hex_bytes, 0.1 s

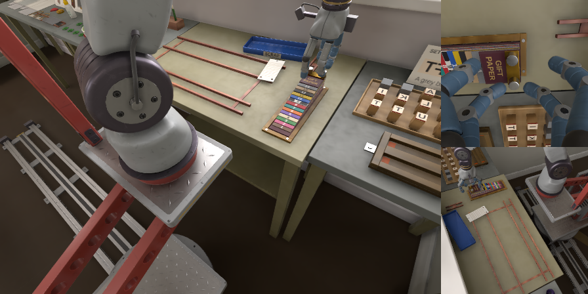R 234 363 545, 1 100 1, 63 -1 78, 83, tips 19 -49 147, 18 50 147, -18 19 146, -18 -20 147. Base. Camera 1225, -9 78 61, 99 11 0

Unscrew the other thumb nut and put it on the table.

7FB82A7FE7FE80AA9857C800800800800800800800800800800800800800800800
